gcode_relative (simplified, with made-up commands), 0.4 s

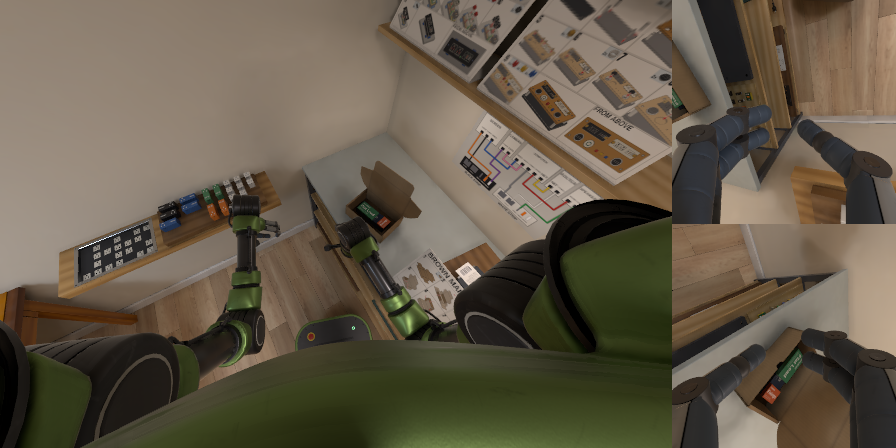R 450 -102 242, 66 7 -74, 74 8 67, 32, tips 0 -25 145, 12 24 146, -12 23 146. L 514 169 224, 9 -37 -93, -2 93 -37, 23, tips 0 21 146, 12 -19 147, -12 -20 147. Base. Camera 91 -16 1030, 46 -8 -88, -18 -98 0

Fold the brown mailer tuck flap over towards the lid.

T1 G91 G1 X0.6 Y1.2 Z-0.2 A0.0 B0.0 C0.0 S32.0
T2 G91 G1 X0.6 Y1.1 Z-0.5 A0.0 B0.0 C0.0 S23.5
M100 (base) 43.2 43.3 -9.4
